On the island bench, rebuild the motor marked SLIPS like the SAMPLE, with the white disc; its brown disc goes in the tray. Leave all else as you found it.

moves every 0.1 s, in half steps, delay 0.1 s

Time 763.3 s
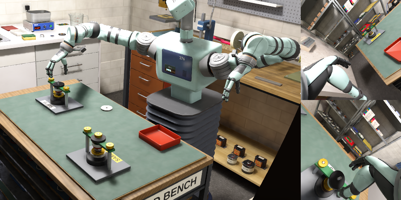C523 R398649660499600500426499433065t513500604i520578605m505578606e425614750 L579621562500600500564500577081t513510603i518411604m503410605e648591627

R502504501
hold
hold
R501508502
R501518502
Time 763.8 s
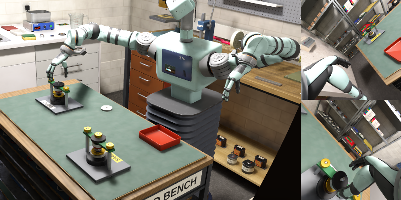C523 R398653659499600500426499433065t513500604i520578605m505578606e425615750 L579620562500600500564500577081t513510603i518411604m503410605e648591627

R501522502
R501524502t500503500i500497500m500498500
R501522502t500505500i500495500m500495500
R502518501t500505500i500495500
R502508501t500505500i500496500m500495500
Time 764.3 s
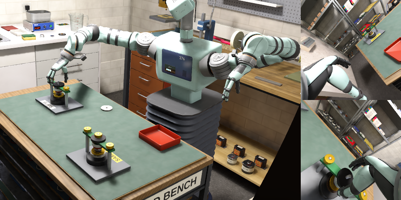C523 R398659659499600500426499433059t513503604i520575605m505575606e425617750 L579620562500600500564500577081t513510603i518411604m503410605e648591627

R501500502t500505500m500498499
Rt500502500m500498500
Rt500503500i500498500m500498500
Rt500507500i500495500m500496500
Rt500505500m500495500
Rt500499500i500495500m501500500
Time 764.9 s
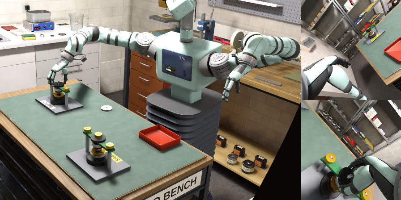C523 R398660659499600500426499433048t513509605i520569605m505570605e425618750 L579620562500600500564500577081t513510603i518411604m503410605e648591627

Rt500503500i500499500m500499500
Rt500508499i499498500m500497499
R501498502t501514499i499497500m500495499
Rt501512499i499495500
Rt501512499i500494500m500494499
Rm500493499
hold
Ri499494499
hold
R501496502
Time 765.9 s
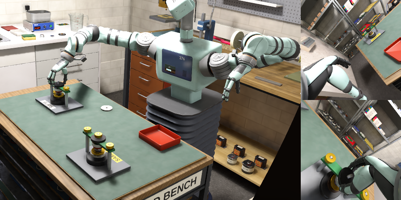C523 R398660659499600500426499433046t513510604i520568605m505569605e425618750 L579620562500600500564500577081t513510603i518411604m503410605e648591627

R501486502
R499474502
R499462502
R504452501e501480496
R516452494e501476490
